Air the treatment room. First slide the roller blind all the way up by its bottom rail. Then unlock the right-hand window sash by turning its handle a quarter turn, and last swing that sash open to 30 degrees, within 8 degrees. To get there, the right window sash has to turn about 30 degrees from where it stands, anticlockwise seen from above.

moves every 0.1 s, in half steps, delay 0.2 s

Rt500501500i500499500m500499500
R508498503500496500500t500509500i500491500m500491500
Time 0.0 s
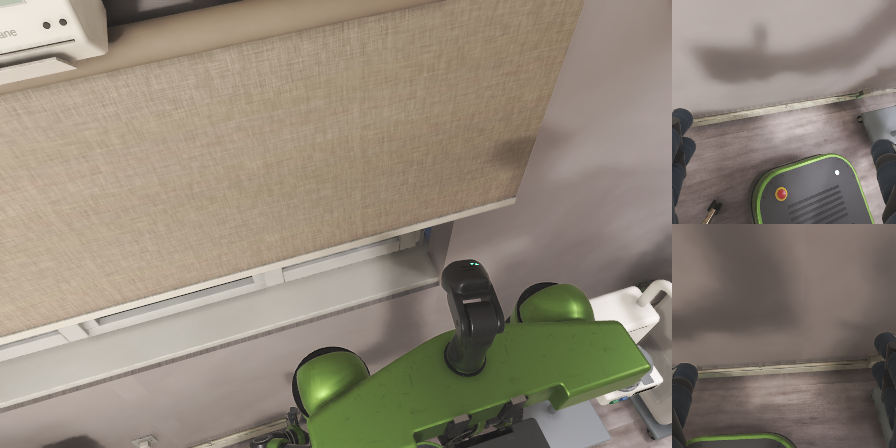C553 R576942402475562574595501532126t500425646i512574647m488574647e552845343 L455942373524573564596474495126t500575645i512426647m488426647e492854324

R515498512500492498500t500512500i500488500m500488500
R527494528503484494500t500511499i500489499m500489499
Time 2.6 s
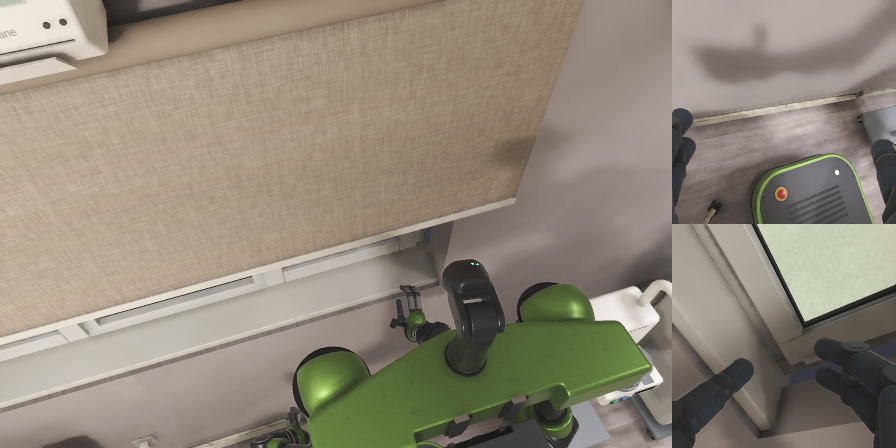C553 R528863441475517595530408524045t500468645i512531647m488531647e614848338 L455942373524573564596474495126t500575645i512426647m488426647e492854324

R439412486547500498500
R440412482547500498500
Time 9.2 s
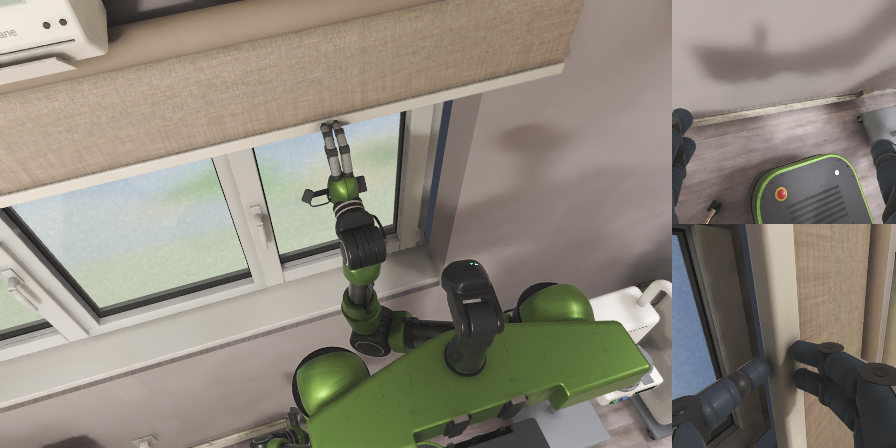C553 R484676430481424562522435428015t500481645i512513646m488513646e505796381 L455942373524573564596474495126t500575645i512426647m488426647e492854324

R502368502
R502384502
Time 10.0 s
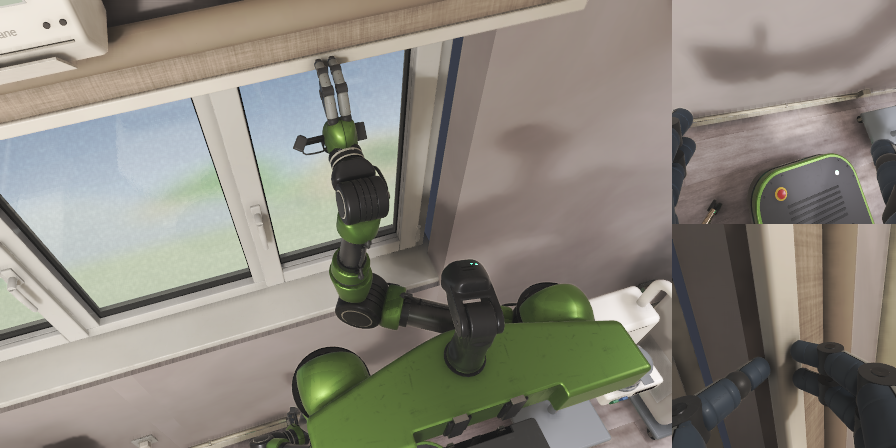C553 R484643430481424562522435428015t500481645i512513646m488513646e498761382 L455942373524573564596474495126t500575645i512426647m488426647e492854324

hold
hold
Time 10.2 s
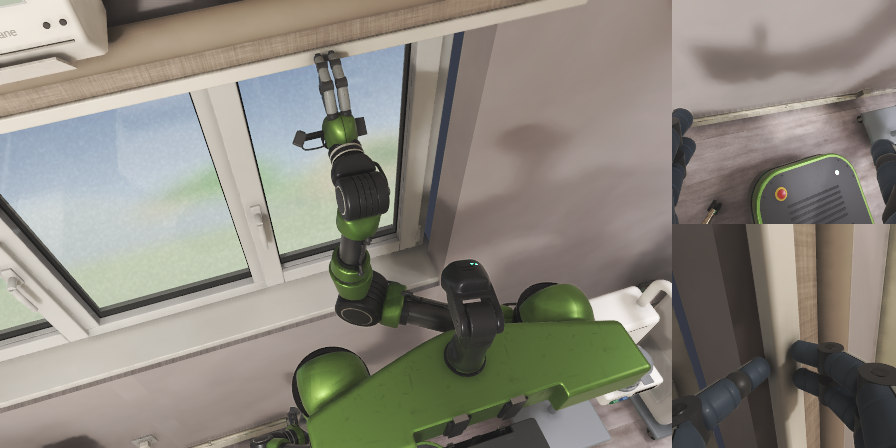C553 R484641430481424562522435428015t500481645i512513646m488513646e498758382 L455942373524573564596474495126t500575645i512426647m488426647e492854324

R502490502t500506499
R502496502t500502500i500499500m500499500
R502500502t500499500i500501500m500501500
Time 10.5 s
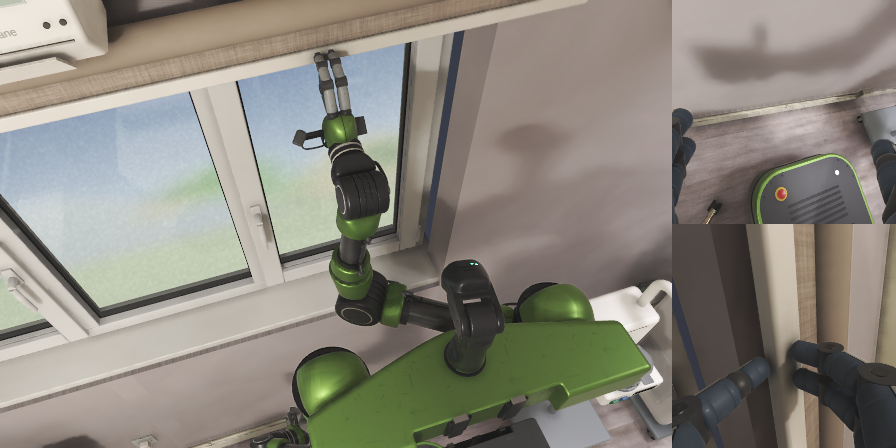C553 R484641430481424562522435427015t500481645i512513646m488513646e498758382 L455942373524573564596474495126t500575645i512426647m488426647e492854324

R504506501t500497500i500502500m500502500
R504516497t500496500i500503500m500503500
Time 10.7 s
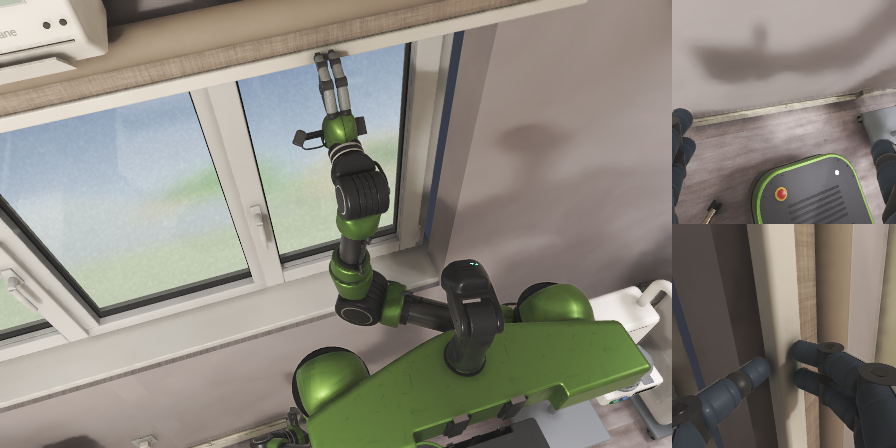C553 R484641430481424562523435427016t500481645i512514646m488514646e498758383 L455942373524573564596474495126t500575645i512426647m488426647e492854324

R505532491t500495500i500504500m500504500
R508554481500500498500t500490500i500512500m500512500
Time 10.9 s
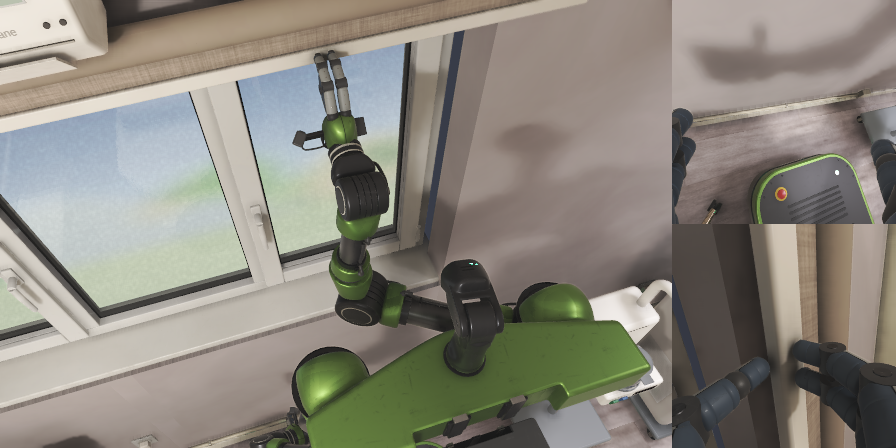C553 R484642430481423562523436427020t500479645i512516646m488516646e498759383 L455942373524573564596473495126t500575645i512426647m488426647e492854324

R511576473501502496500t500493500m500512500
R506596472500504484500i500509500
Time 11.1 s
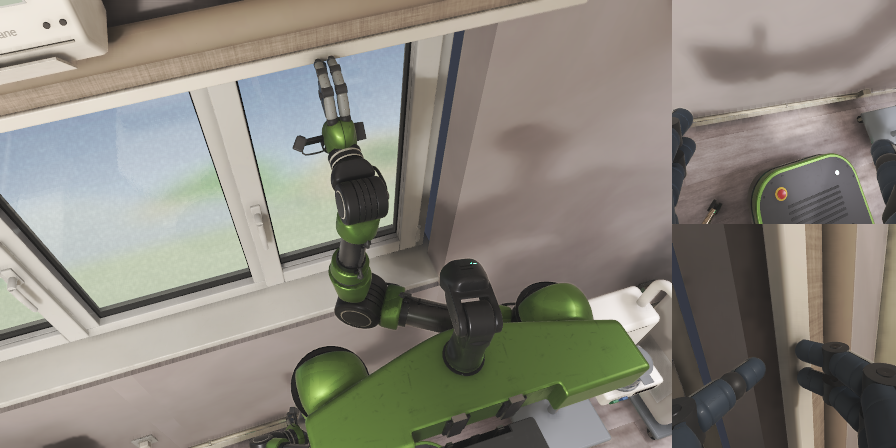C553 R483645430481424561523436427024t500476645i512518646m488518646e498761383 L455942373524573564596473495126t500575645i512426647m488426647e492854324

R495612479499508474500
R486618486498510467500t500499500
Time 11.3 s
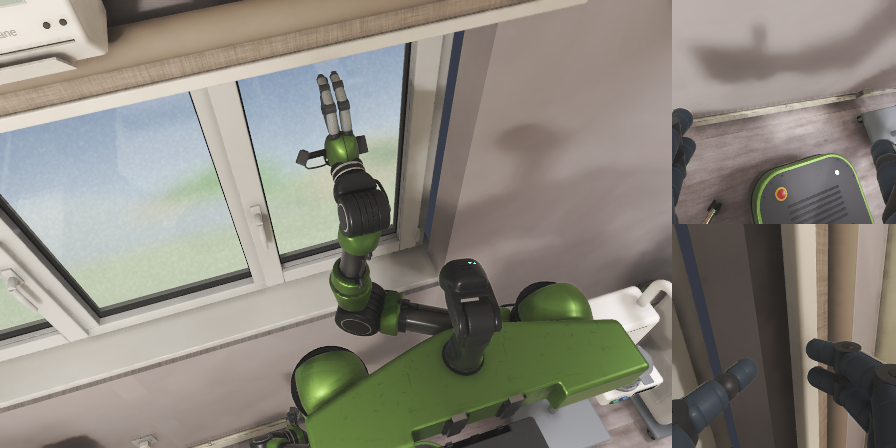C553 R484655427478424562520435427039t500471645i512527646m488527646e498772379 L455942373524573564596473495126t500575645i512426647m488426647e492854324

R479622493498510466500
R474620499499508464500
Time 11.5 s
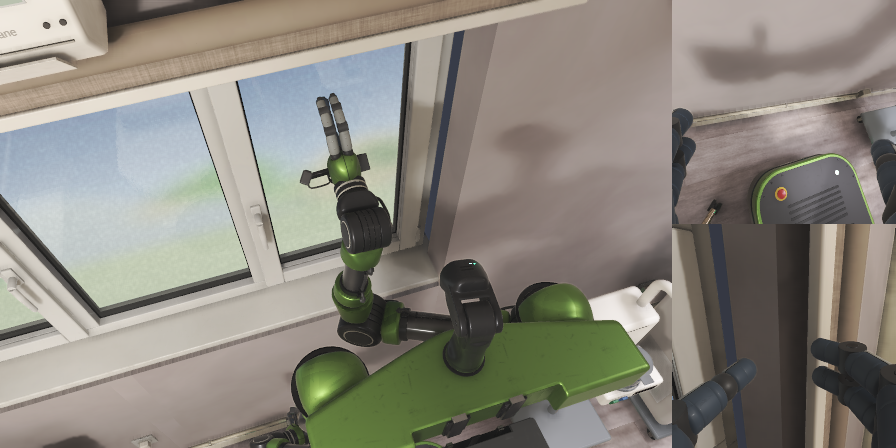C553 R483663426474426562513434426041t500471645i512528646m488528646e499776378 L455942373524573564596474495126t500575645i512426647m488426647e492854324

R469618504499508464500
R465616508498508466500
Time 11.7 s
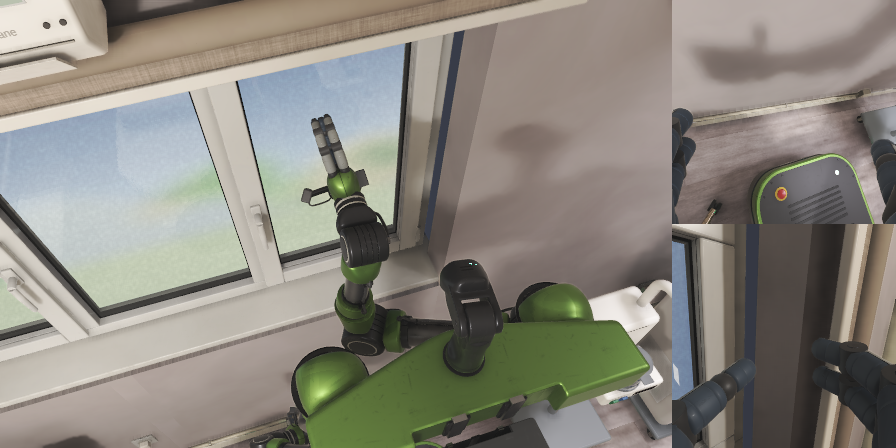C553 R480675425468430563503432426042t500470645i512529646m488529646e500786377 L455942373524573564596473495126t500575645i512426647m488426647e492854324

R462614511498508466500
R460614515500508466500
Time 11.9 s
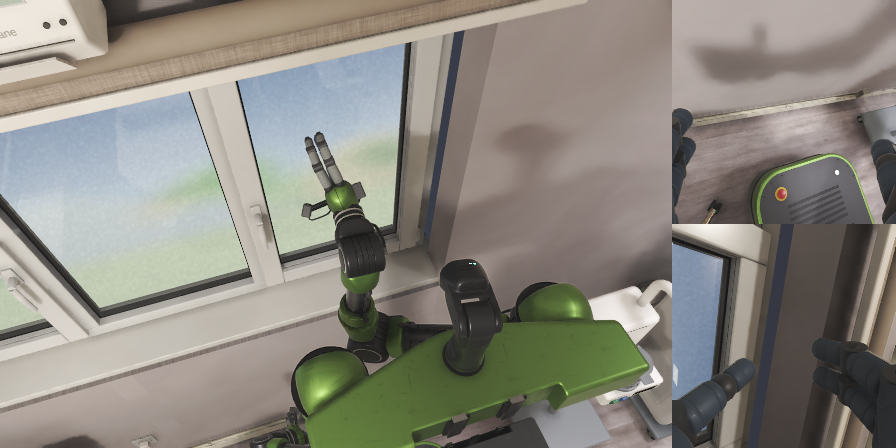C553 R477686426461434564494432427042t500470645i512529646m488529646e503794376 L455942373524573564596473495126t500575645i512426647m488426647e492854324

R458612517500506466500
R455612518498506466500
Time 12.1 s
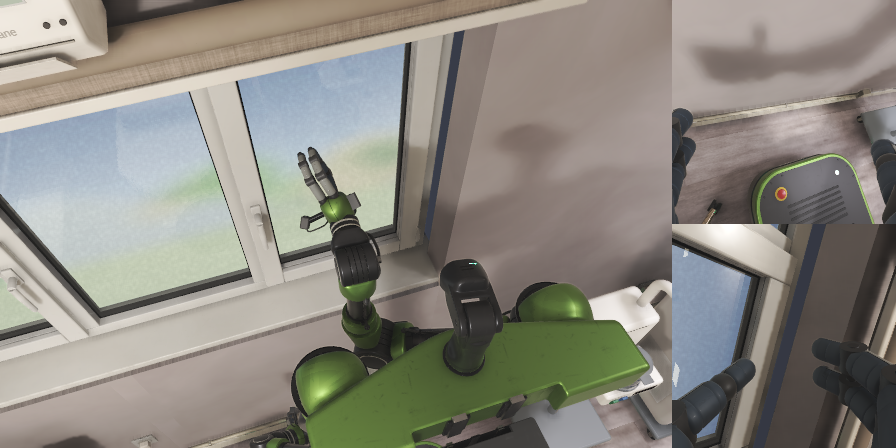C553 R472699428455440566482434427042t500470645i512529646m488529646e509806375 L455942373524573564596473495126t500575645i512426647m488426647e492854324

R457612519498506466500
R459614519499506464500
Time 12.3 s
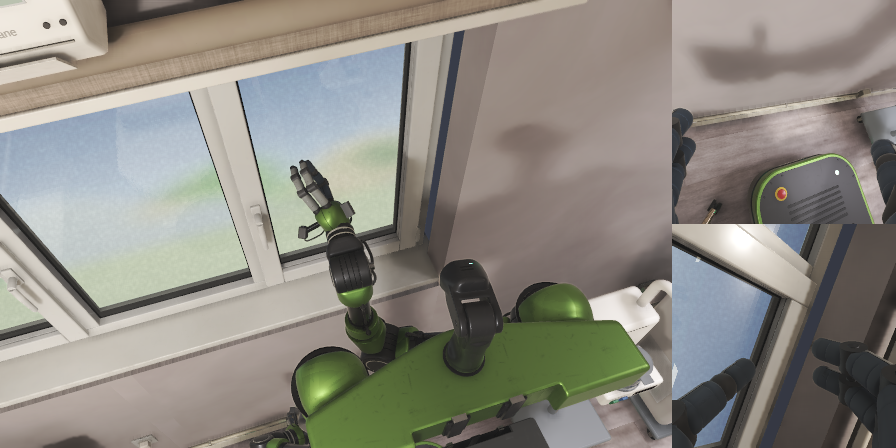C553 R468707429451444566476436427042t500470645i512529646m488529646e511809375 L455942373524573564596473495126t500575645i512426647m488426647e492854324

R461614517499506464500
R461614517499506464500
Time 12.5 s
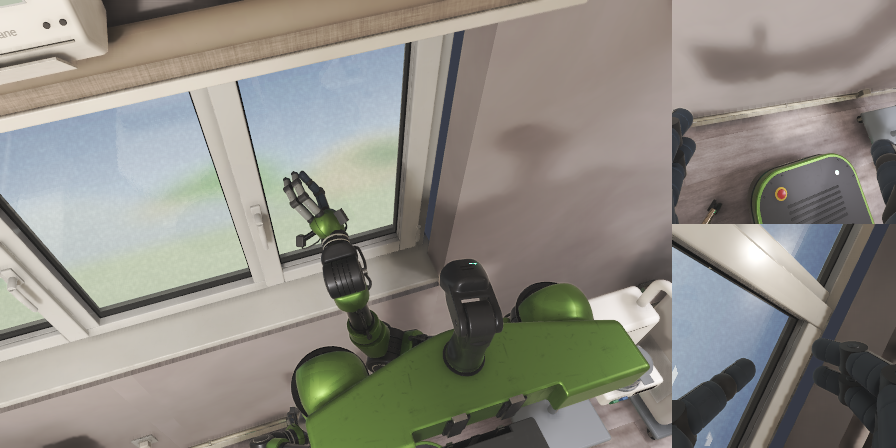C553 R464718431446450568467439428042t500470645i512529646m488529646e514815375 L455942373524573564596473495126t500575645i512426647m488426647e492854324

R463614518499504464500
R465616518501504464500
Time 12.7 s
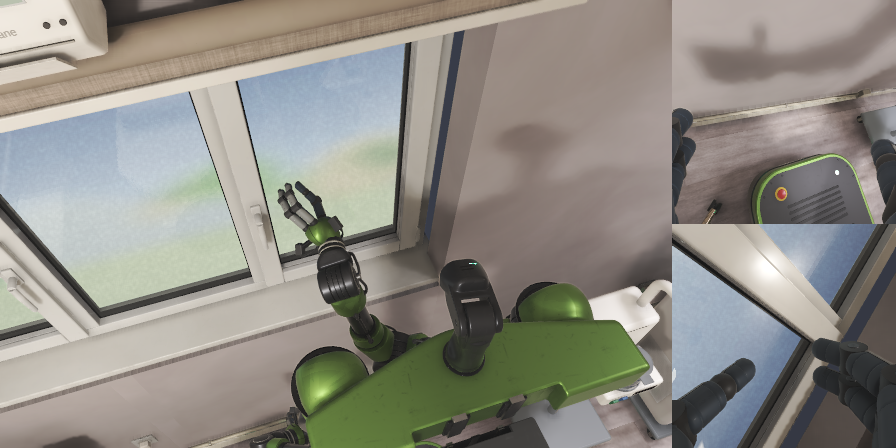C553 R460729433442456569459443429042t500470645i512529646m488529646e519820374 L455942373524573564596473495126t500575645i512426647m488426647e492854324

R468616516501504464500
R468616516499504464500
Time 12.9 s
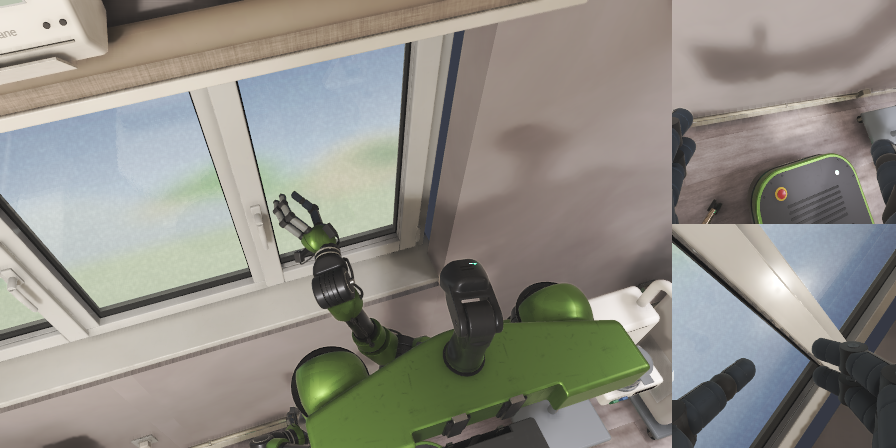C553 R456739435438464570452448430042t500470645i512529646m488529646e522824374 L455942373524573564596473495126t500575645i512426647m488426647e492854324

R468616516499504464500
R470616516499502464500
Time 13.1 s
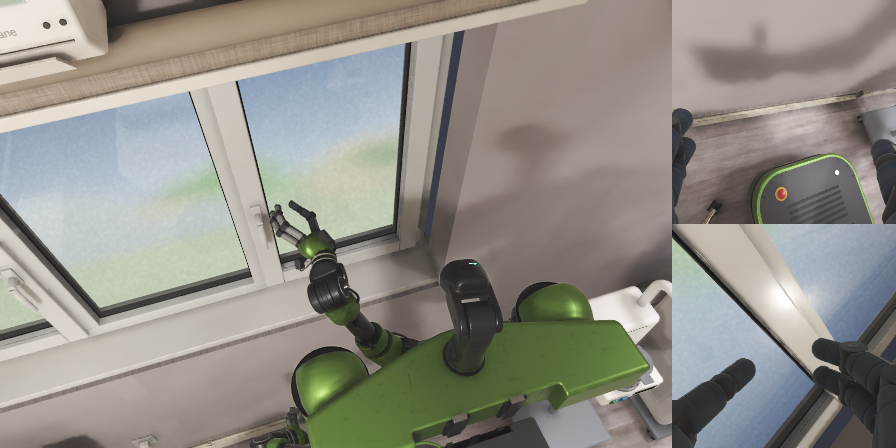C553 R453750436435470570445454430042t500470645i512529646m488529646e526828373 L455942373524573564596473495126t500575645i512426647m488426647e492854324

R470618516501502464500
R471618519501502464500
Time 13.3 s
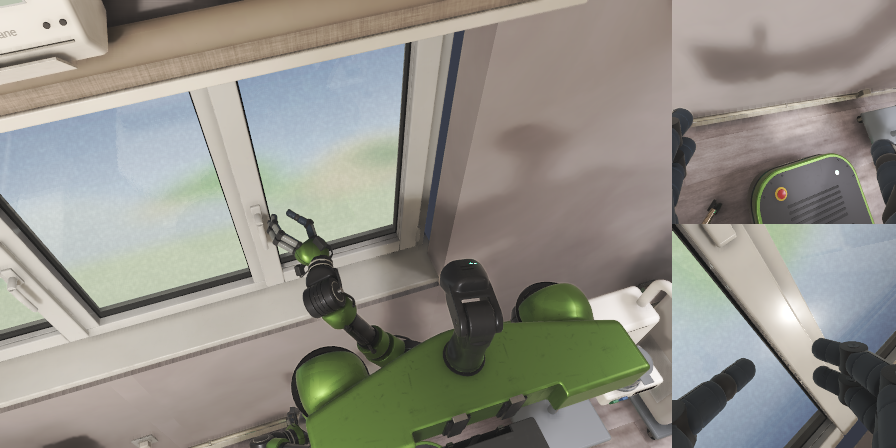C553 R449764438433480571438462431042t500470645i512529646m488529646e531833373 L455942373524573564596473495126t500575645i512426647m488426647e492854324

R471616519499502464500
R473616519499502464500
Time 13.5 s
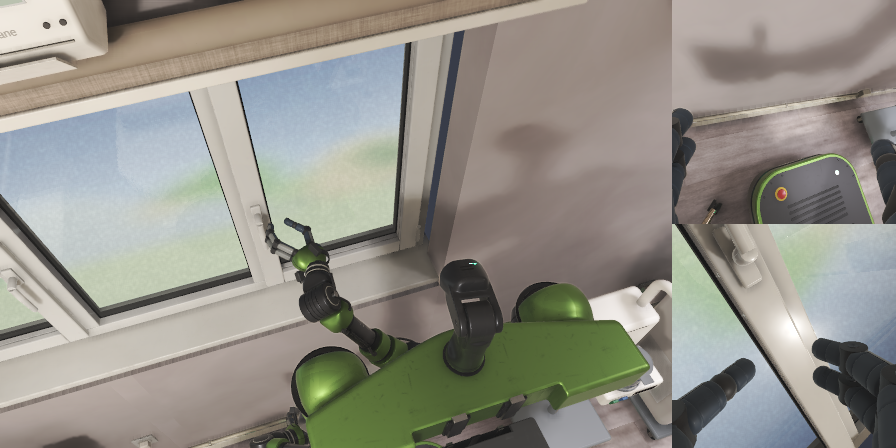C553 R446772440432486572435468431042t500470645i512529646m488529646e533834373 L455942373524573564596473495126t500575645i512426647m488426647e492854324

R474616517499502464500
R476608515500502466500
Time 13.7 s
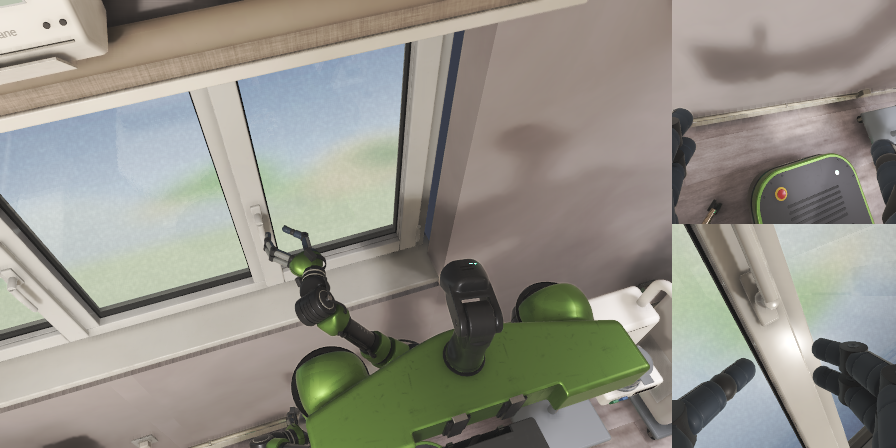C553 R443783442431494572431475432042t500470645i512529646m488529646e535836373 L455942373524573564596474495126t500575645i512426647m488426647e492854324

R480594512500500470500
R489574509499500476500
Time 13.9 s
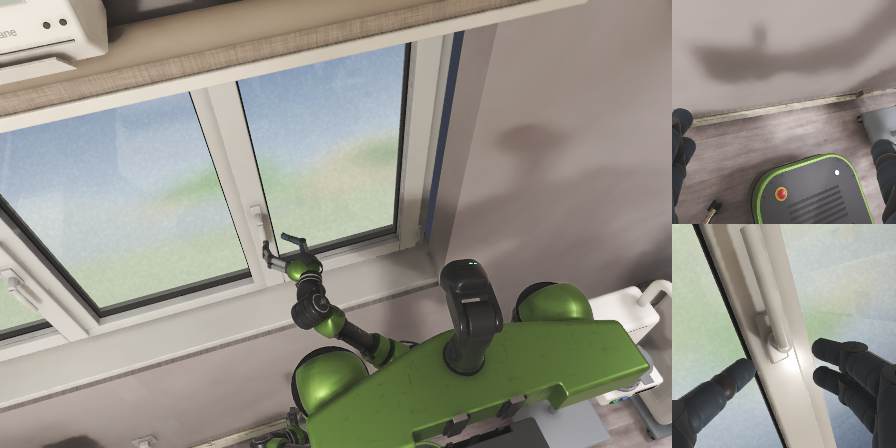C553 R441794443431502573428483433042t500470645i512529646m488529646e536837373 L455942373524573564596474495126t500575645i512426647m488426647e492854324

R495554505500500484500
R500528502499500492500
